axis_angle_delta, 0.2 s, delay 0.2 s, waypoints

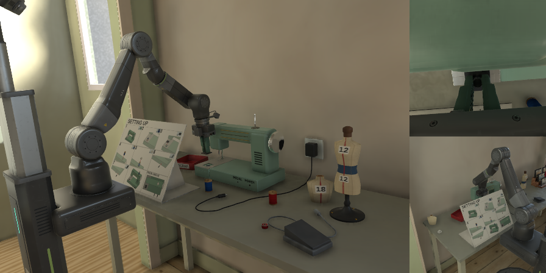R 592 -76 131, 7 0 -100, 0 -100 0, 12. Base. Camera -451 -1224 524, 66 72 -21, 73 -68 -8

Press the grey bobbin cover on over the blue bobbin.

position: 0.2 0.0 -2.7; rotation: -0.29 -0.10 -0.95 0.3; gripper: 0.0
base: 0.0 0.0 0.0
